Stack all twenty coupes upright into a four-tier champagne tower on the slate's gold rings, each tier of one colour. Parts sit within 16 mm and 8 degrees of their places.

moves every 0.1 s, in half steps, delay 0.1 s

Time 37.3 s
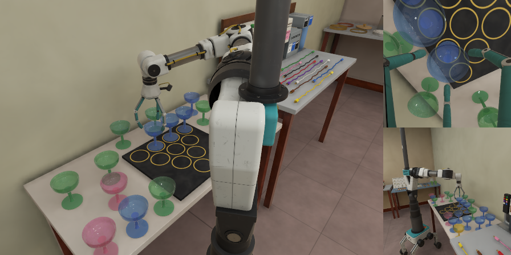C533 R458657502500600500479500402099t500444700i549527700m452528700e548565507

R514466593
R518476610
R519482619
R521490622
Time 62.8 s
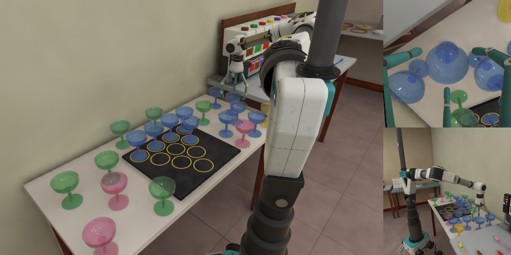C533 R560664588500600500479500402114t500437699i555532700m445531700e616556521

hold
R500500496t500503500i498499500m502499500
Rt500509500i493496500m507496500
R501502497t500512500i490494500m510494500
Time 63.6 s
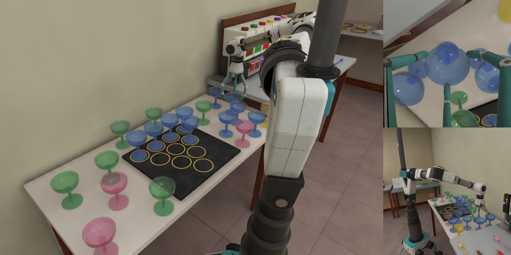C533 R560665588500600500479500402087t500451700i543525700m457525700e615556521

R500448496
R501412497
R501386497i494497500e517494489
R497372495m505496500e515496490
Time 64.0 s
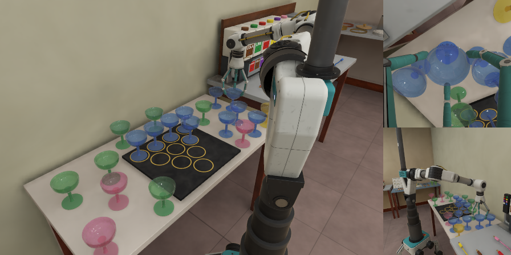C533 R560656588500600500479500402086t500451699i543524699m457525699e617555519

R490372488
R476390473
R458412456
R434442433
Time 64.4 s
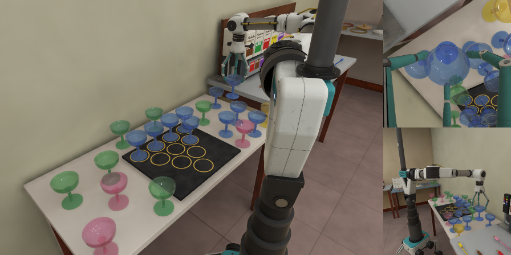C533 R558635585499600500479500402086t500451699i543525700m457525700e621553517

R419462417
R407478405e480504513
R405484399e477512517
R404486398
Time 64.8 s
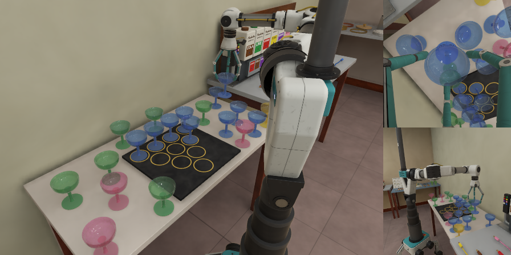C533 R546629573500600500479500402086t500451699i543525700m457525700e620552517

R406484396
R407486395
R409486394
R411486393
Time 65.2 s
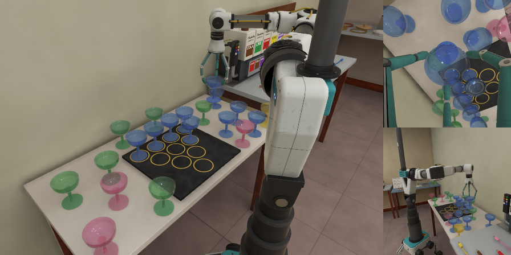C533 R527627554500600501479501402086t500451699i543525700m457525700e615553521

R411486390e437522531
R413486389
R413484389
R416484390
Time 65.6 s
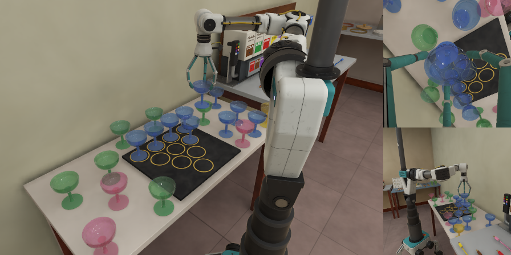C533 R511626535500600500479500402086t500451699i543525700m457525700e605556526

R416484387
R418486386
R421488384
R426490388
